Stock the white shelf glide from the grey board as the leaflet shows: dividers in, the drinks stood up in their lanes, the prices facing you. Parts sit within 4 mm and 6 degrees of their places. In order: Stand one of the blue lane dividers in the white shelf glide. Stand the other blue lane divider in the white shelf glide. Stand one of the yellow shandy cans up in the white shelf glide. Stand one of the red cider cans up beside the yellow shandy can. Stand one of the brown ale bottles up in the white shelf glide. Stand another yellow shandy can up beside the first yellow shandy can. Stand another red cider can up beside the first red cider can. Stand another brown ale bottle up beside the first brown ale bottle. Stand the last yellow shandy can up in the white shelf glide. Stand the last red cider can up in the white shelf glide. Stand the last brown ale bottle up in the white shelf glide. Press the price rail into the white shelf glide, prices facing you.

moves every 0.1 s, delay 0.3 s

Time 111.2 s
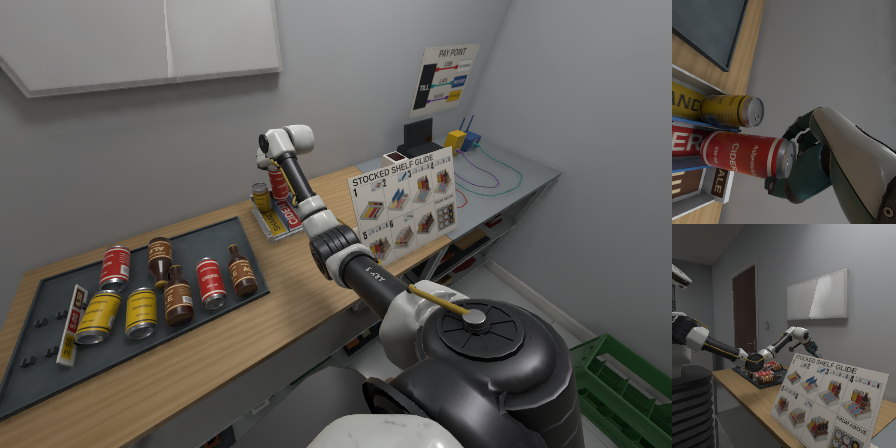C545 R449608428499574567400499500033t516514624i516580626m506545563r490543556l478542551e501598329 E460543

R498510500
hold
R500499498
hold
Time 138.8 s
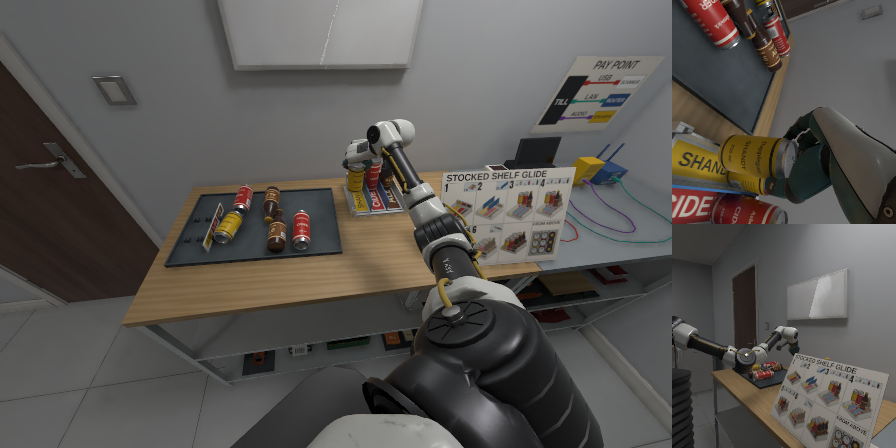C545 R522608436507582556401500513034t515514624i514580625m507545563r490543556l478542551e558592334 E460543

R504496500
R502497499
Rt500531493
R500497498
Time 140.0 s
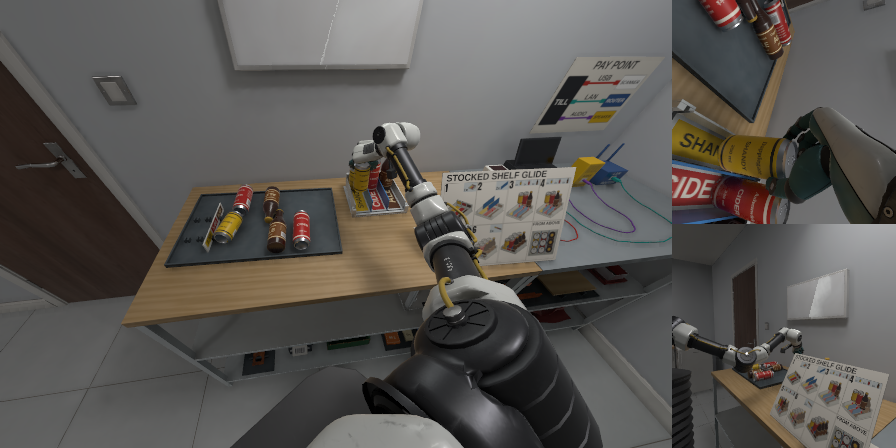C545 R526613440509580560401500514034t514514624i514580625m507545563r490543556l478542551e558592334 E460543

R499509501
R499506500
R500503499
R500501498
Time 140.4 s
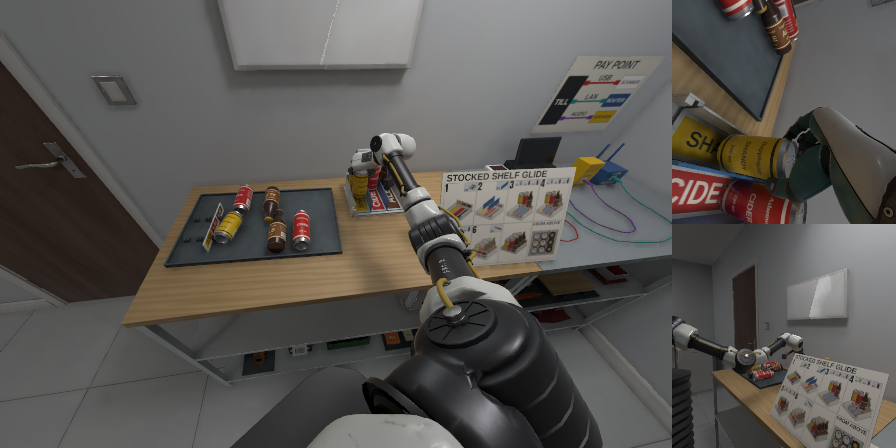C545 R526620442509580560401500514034t514514624i514580625m507545563r490543556l478542551e555594334 E460543

R500500498
hold
hold
hold
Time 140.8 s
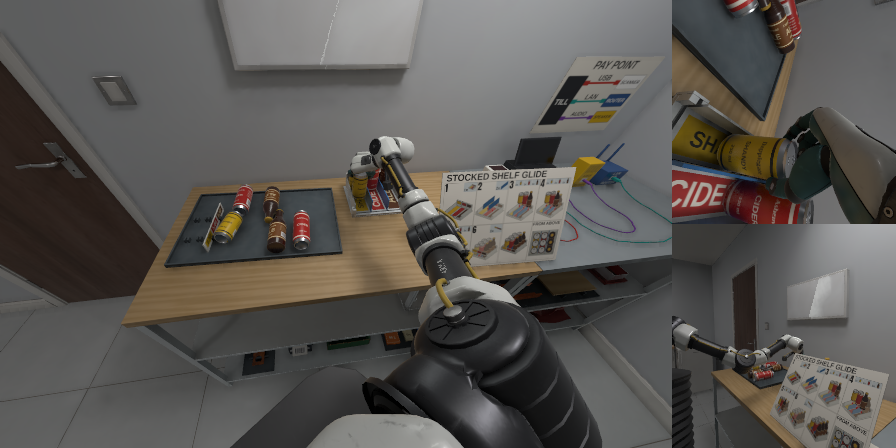C545 R526622442509580560401500514034t514514624i514580625m507545563r490543556l478542551e554594334 E460543

R499499498
R499501499
R499503499
R499503499
R499502498
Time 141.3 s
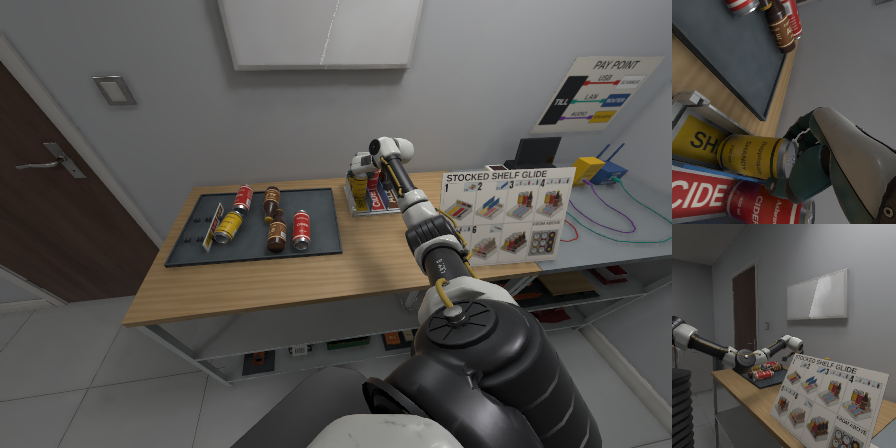C545 R526623442509580560401500514034t514514624i514580625m507545563r490543556l478542551e553595334 E460543

R500499498
hold
hold
hold
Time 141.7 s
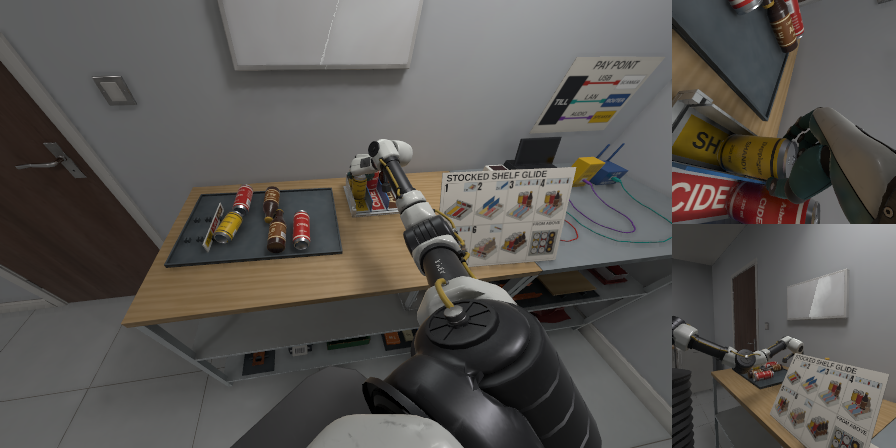C545 R525625443509580560401500514033t513514624i514580625m507545563r490543556l478542551e552595334 E460543

Rt501516498i502485498
Rt501500500i500500501
Rt500498500i500502500
Rt500496500i500504500
Rt500490500i500508500m500499503r500499502l500499501
Rm500499506r501496503l501497503
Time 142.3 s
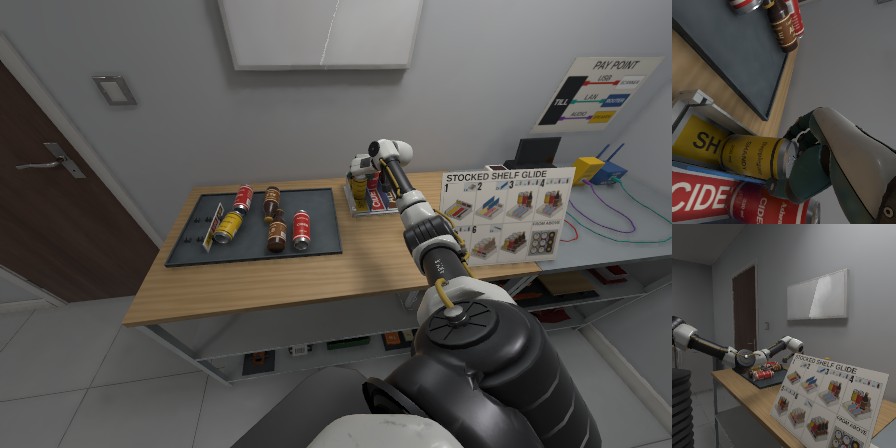C545 R525625443508580560401500514036t514513624i514582626m507545563r490543556l478542551e552595334 E460543

Rt501496500i501503500r500499505l501498505
Rm500500506r500499503
R500497498t501502500m500499505r500501505l500500502
Rm500499505l500500502
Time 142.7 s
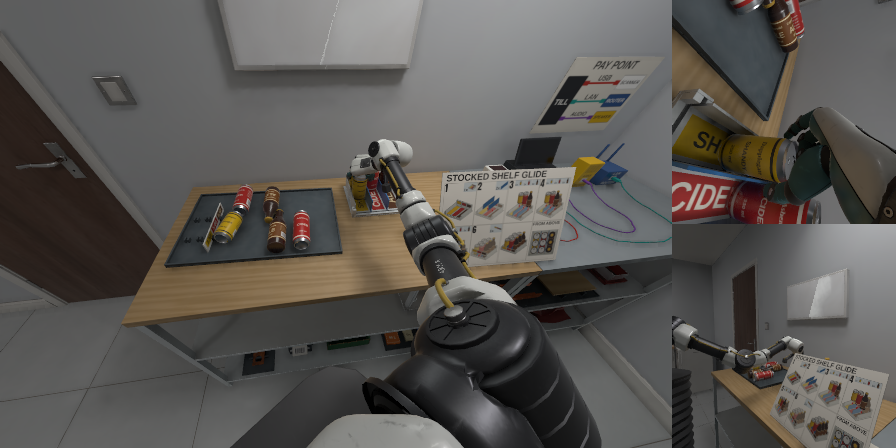C545 R526625443509580560401500514047t514504625i514589626m507544566r490541558l478540552e552595334 E460543

hold
Rr500500502l500500502
hold
Rl501500502
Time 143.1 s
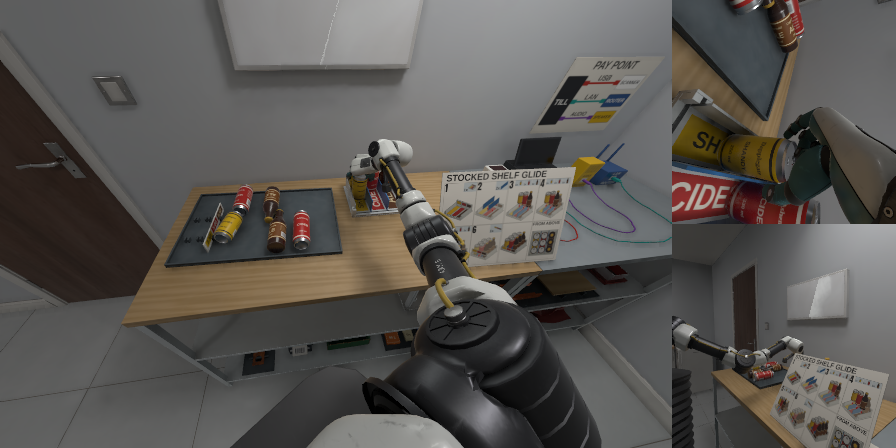C545 R525625443509580560401500514046t515505625i515589626m507543573r490541563l478539556e552595334 E460543

Rr500499501
R500496498
R500488498
R498478497
R491470492499499500500
R482468485498498500500
R471472478496496500500
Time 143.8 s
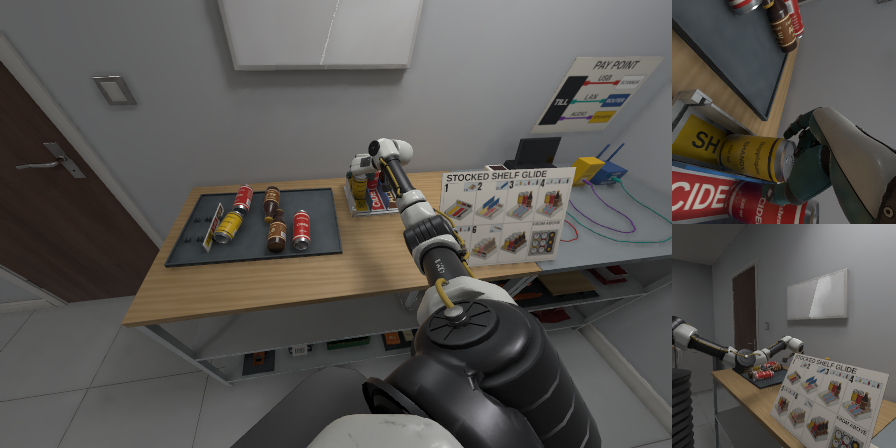C545 R525622443509580560401500514046t515505625i515589626m507543574r490540566l479539559e553594335 E460543

R464481472495495500500
R458487469495495500500
R457493468495496500500
R457495469495496501500
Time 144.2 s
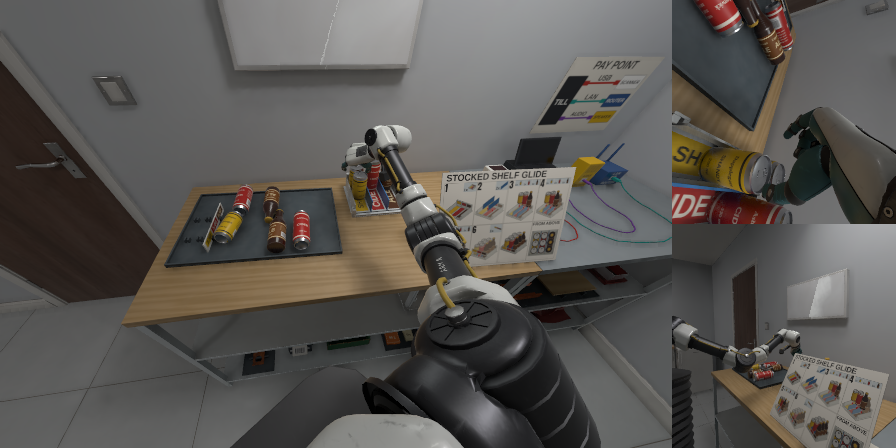C545 R519612438507581558401500511046t515505625i515589626m507543574r490540566l479539559e553594335 E460543

R457498469494495500500
R457500469494495500500
R458503469494495500500
R460512470495495500500
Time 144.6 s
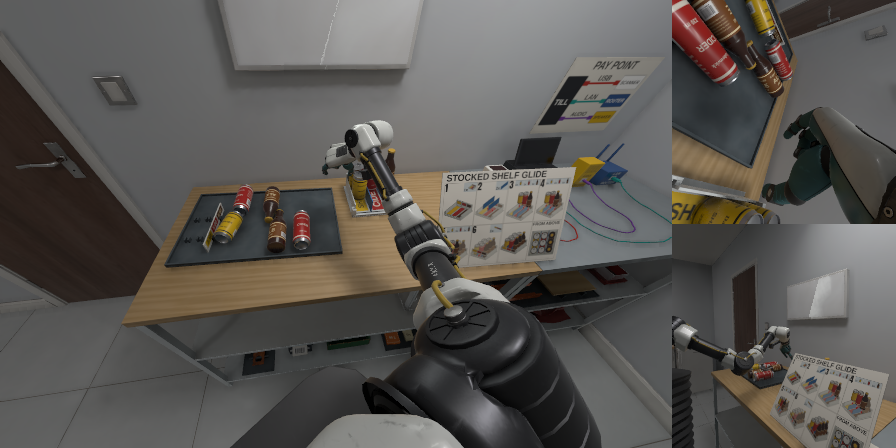C545 R499609424502586551400500504046t515505625i515589626m507543574r490540566l479539559e544600333 E460543

R463520473495495500500
R469529477494495500500
R474532481495495500500
R481529485496496500500
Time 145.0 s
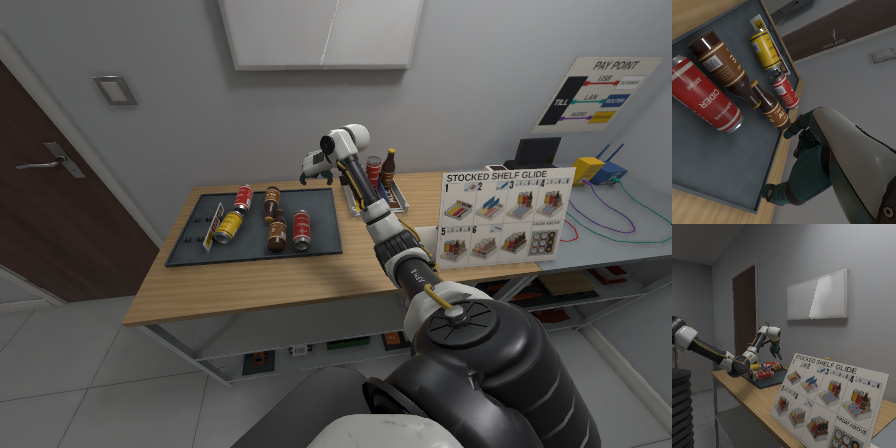C545 R481613412499590545400501497046t515505625i515589626m507543574r490540566l479539559e533607330 E460543

R488520490497498501500
R494510494
hold
hold
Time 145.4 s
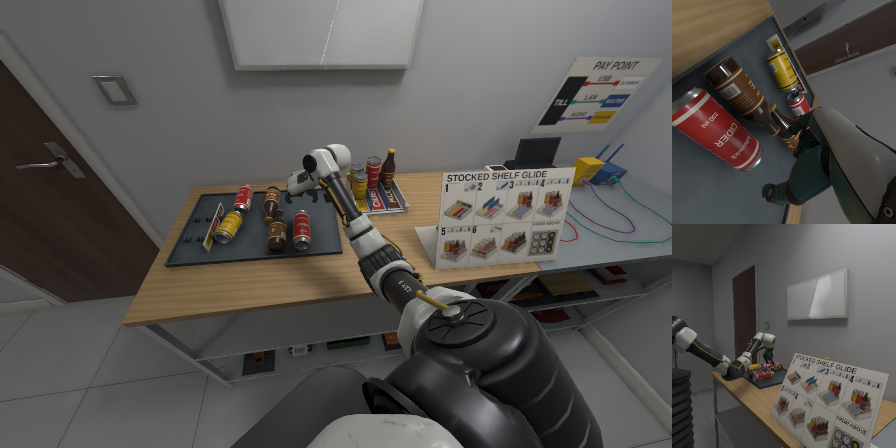C545 R472625405497592539400501491046t515505625i515589626m507543574r490540566l479539559e528611326 E460543

R500508499
R500518500
R499525500500499500500
R499525499
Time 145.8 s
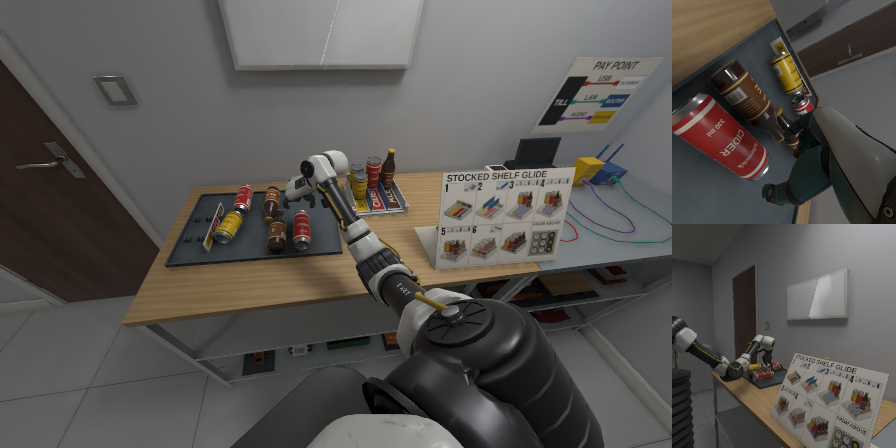C545 R470628404496593537400500490046t515505625i515589626m507543574r490540566l479539559e527613325 E460543

R500523498
R500517498t500505500i500495500
R500509498t500511500i500488500
R500503499t500511500i500488500
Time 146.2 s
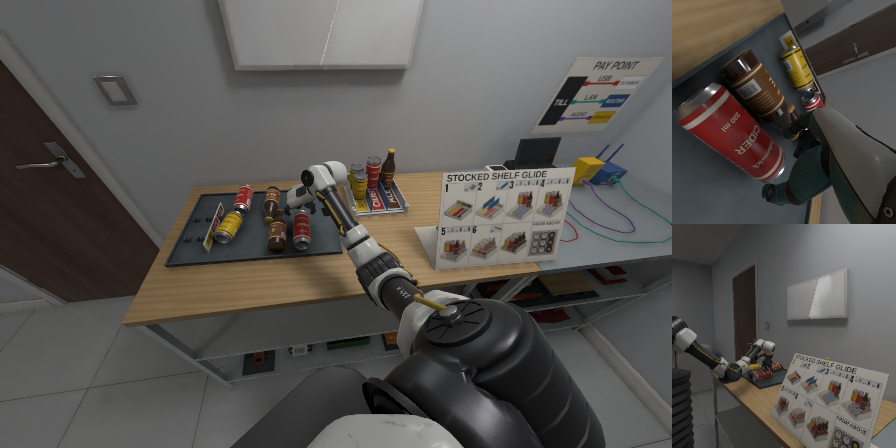C545 R470638404496593537401500489046t515505625i515589626m507543574r490540566l479539559e527615323 E460543

Rt500499500i500499500
Rt500502500i500498500m500500499
Rt501509499i501491499m500500497r500500497l500500498
Rt501515498i501485498m500500497
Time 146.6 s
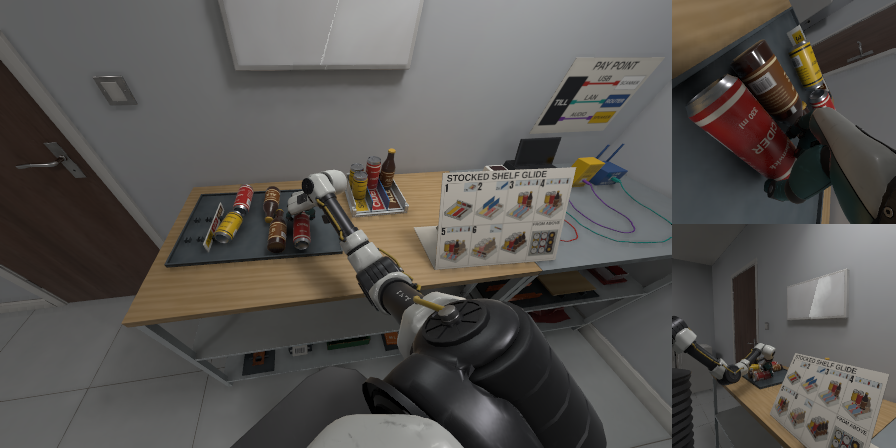C545 R470643404496593537401500489036t515511625i515581626m507543574r490540566l479539559e527616322 E460543

Rm500500497r500500497l501500497
R500493499t501517498i502483498m500500497r500500497
R499484501m500500497r500500497l501501498
R499470502m500500497r500500497l500500498
R500459500m500500497r500500497l500500498
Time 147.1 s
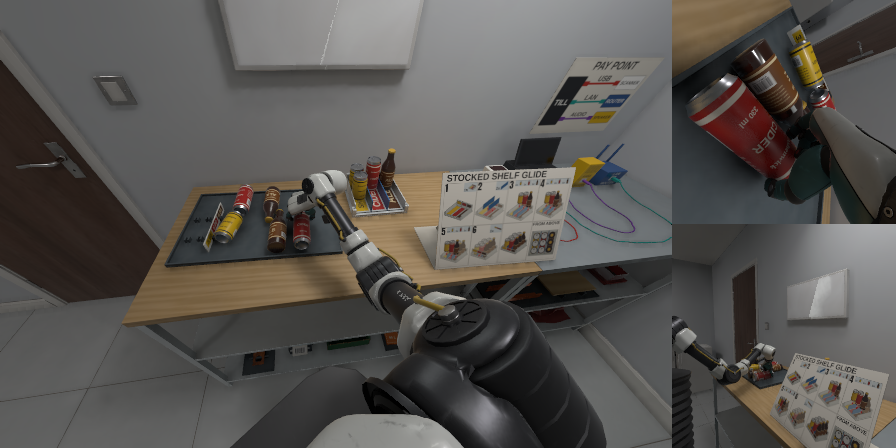C545 R470643404496593537401500489034t515512624i515580625m507543571r490540563l479539557e527616322 E460543

R501454493
R501455483i500484497m500500497r500501497l500501498
R502463474
R503476466
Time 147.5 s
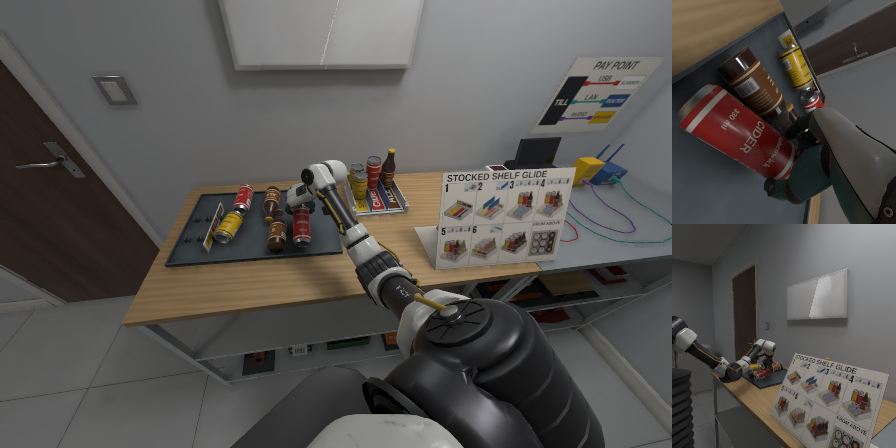C545 R470634405496593537401500490034t515512624i516579626m507543567r491540560l479539554e527613324 E460543

R504488464m500501498r499501499l500501499
R504494465
R503498471
R502500477t500518498i502484498m500501500r500502499l500501499
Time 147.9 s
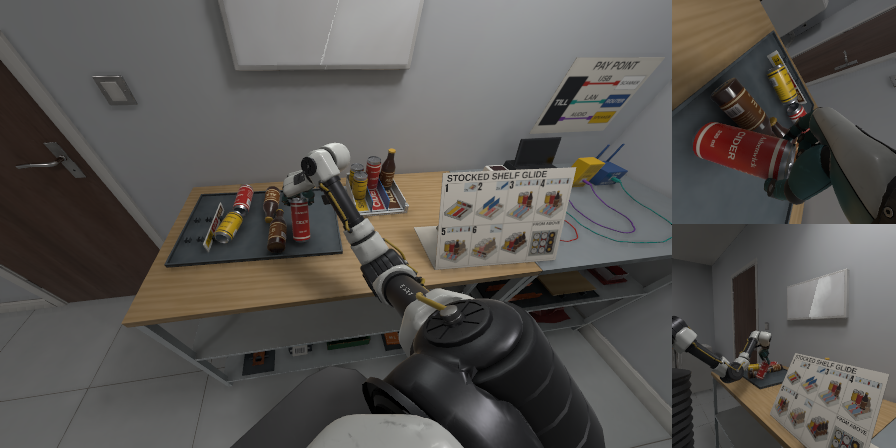C545 R471619396496592538401500490034t515512624i515579625m507543564r491541557l479540552e531614324 E460543

R501500484
hold
hold
hold
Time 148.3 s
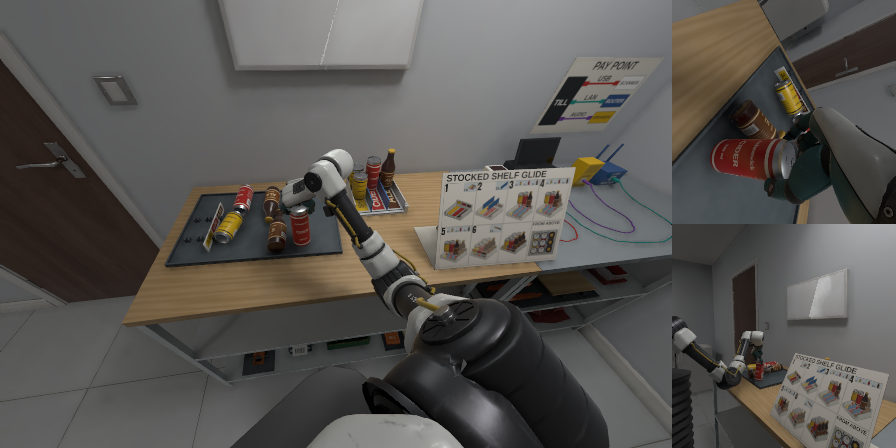C545 R472618384496592538401499490035t515512624i514579625m507545563r490542556l478542551e537618320 E460543

hold
R500488498501500499500t501520497i502480497
R500476498503500500500t502529494i503472493
R499462498505500501500t502530494i504471493
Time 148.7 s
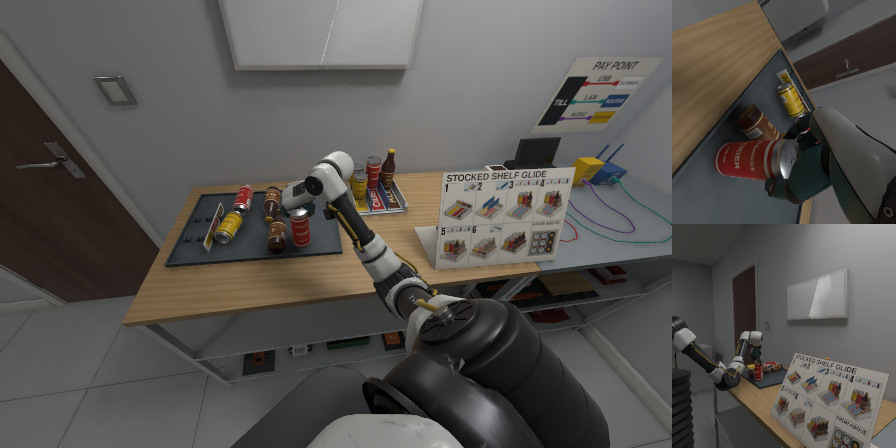C545 R473619383496593537401499490035t515512624i515579625m507545563r490543556l478542551e538619319 E460543

R502456500505501501500t502531493i504470492
R511460511504505500500
R522472523503510500500
R531485532501513500500
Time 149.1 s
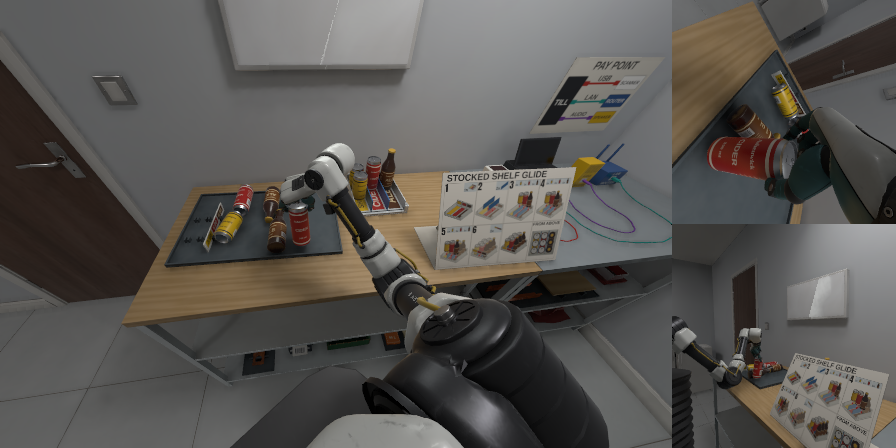C545 R473611382496591540401500490034t515513624i515579625m507545563r490543556l478542551e536616321 E460543

R535493537501515500500
R536497538501516500500
R534498537501516500500
R534498538500516500500
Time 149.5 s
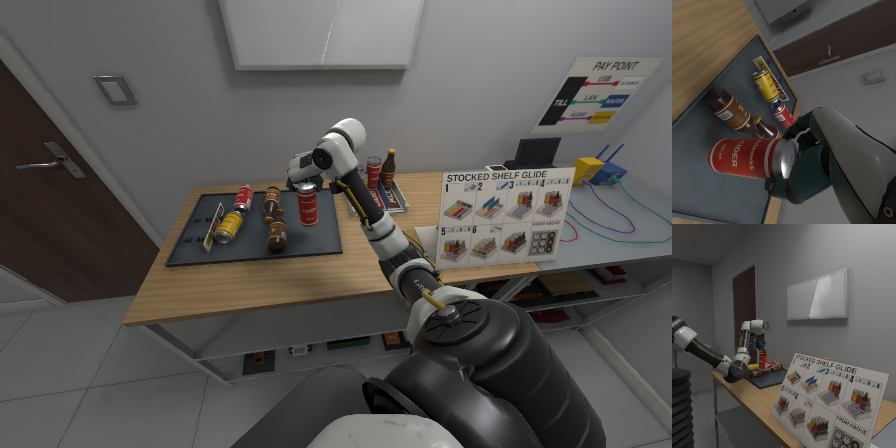C545 R481599391501590544400500502034t515513624i516579625m507545563r490543556l478542551e542608328 E460543

R535497538500515500500
R539497535501513500500
R543497530501512499500
R548498521501508499500
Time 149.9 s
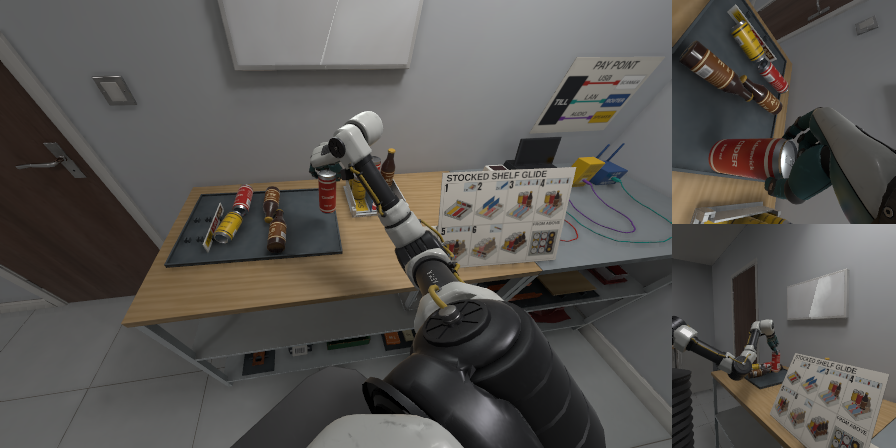C545 R496600408511590543403500524034t515513624i516579625m507545563r490543556l478542551e549602331 E460543

R550497513501504500500
R553497508
R553497506
R551497507
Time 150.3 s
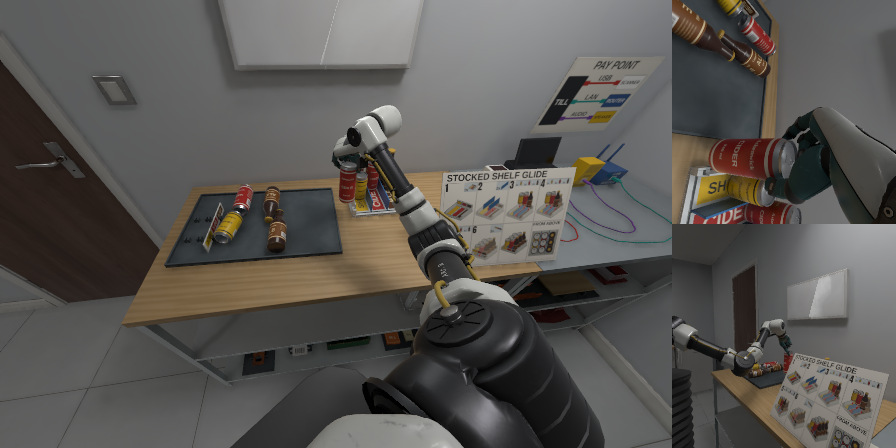C545 R514600421518590540408500540034t515513624i516579625m507545563r490543556l478542551e558595332 E460543

R546496510
R529495516
R510497520
R496499522
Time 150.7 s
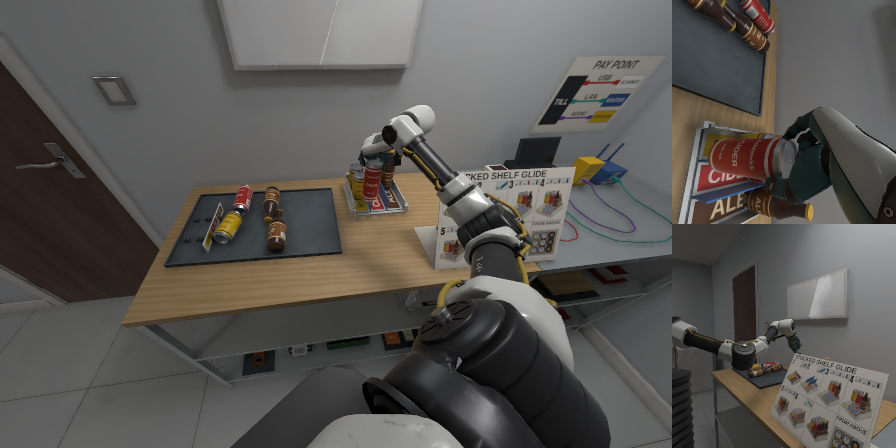C545 R536600425518590541409500541034t515513624i516579625m507545563r490543556l478542551e578580327 E460543

R493498521
R494497517
R496497511
R497496506
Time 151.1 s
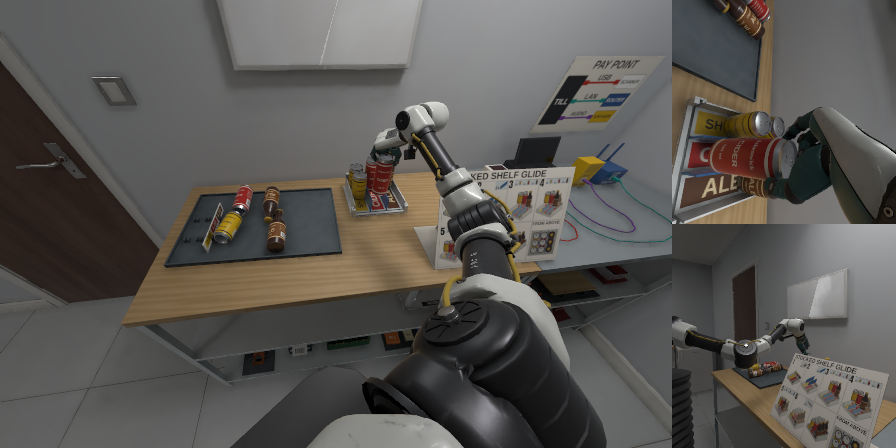C545 R544600435517590541409499541034t515513624i516579625m507545563r490543556l478542551e565583334 E460543

R498496503
hold
R498497499
R499497498
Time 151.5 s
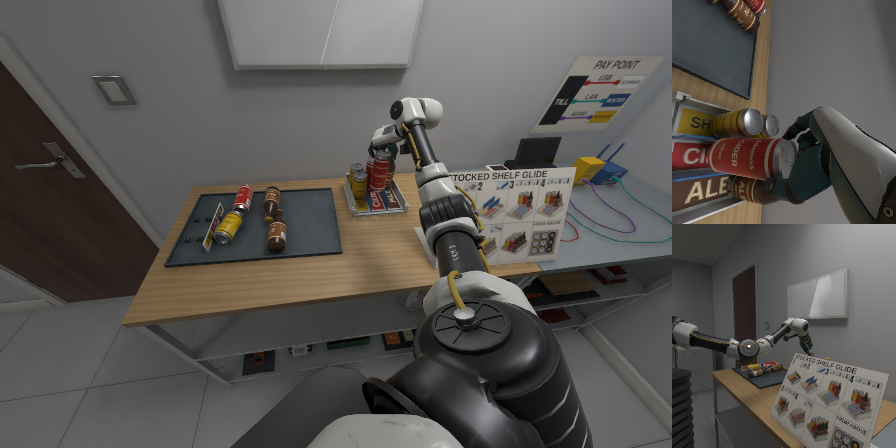C545 R543600440518590541409500541034t515513624i516579625m507545563r490543556l478542551e558583338 E460543

hold
hold
hold
hold
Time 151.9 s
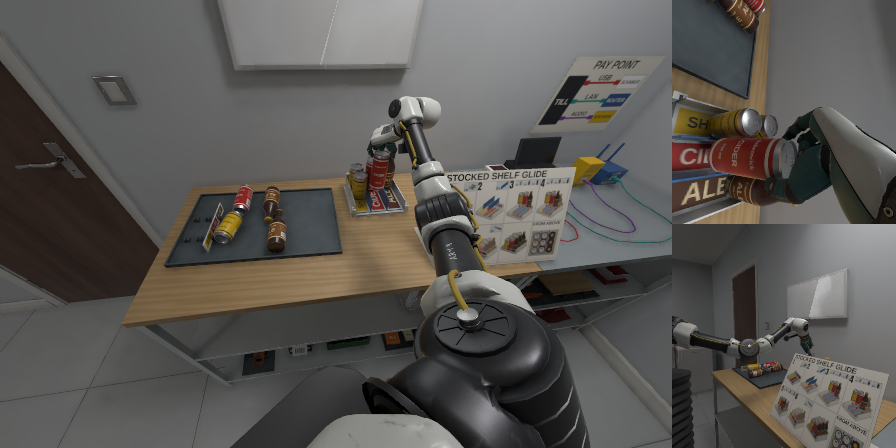C545 R542600441518590541409500541034t515513624i516579625m507545563r490543556l478542551e556582338 E460543

hold
R500497496
Rt503531493
hold
